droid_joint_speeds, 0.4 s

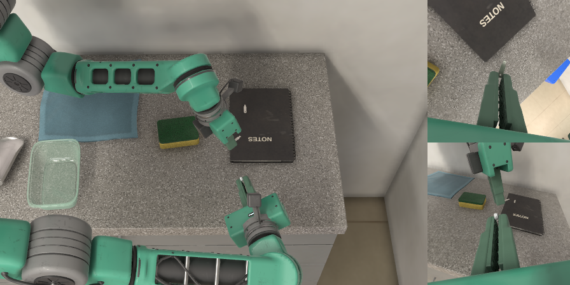R joints -1 3 56 17 114 -120 93, 471 3 148, -21 94 -25, 89 29 34, 4. L joints -16 -12 17 103 143 108 16, 452 118 90, 32 -6 -95, 54 -81 23, 5. Torso joints 421. Camera 417 -595 1248, 0 53 -85, 100 0 -1

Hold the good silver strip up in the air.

[-0.38, 0.06, -0.11, -0.07, -0.19, 0.46, -0.13, 1.00, 0.03, -0.36, 0.01, 0.41, 0.22, -0.17, -0.58, 1.00, -0.001]
